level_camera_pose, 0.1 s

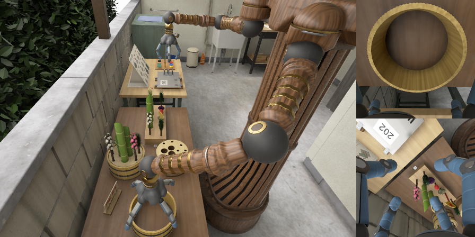R -50 568 1512, 0 100 0, 10 0 -100, 101, tips 0 -60 179, 60 0 179, 0 60 178, -60 0 179. L -79 873 461, 0 100 0, 66 0 76, 195, tips 0 137 159, 138 0 162, 0 -138 162, -138 0 161. Base. Camera 1004, 3 62 79, 100 -5 0
R488642628500600500510500400101t500500500i500500500m500500500r500500500 L480718365500600500566500576195t500500500i500500500m500500500r500500500 B500500500

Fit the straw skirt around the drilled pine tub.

R488642628500600500510500400091t500508500i492500500m500493500r508500500 L480720365t500493506i494500503m500506503r506500503
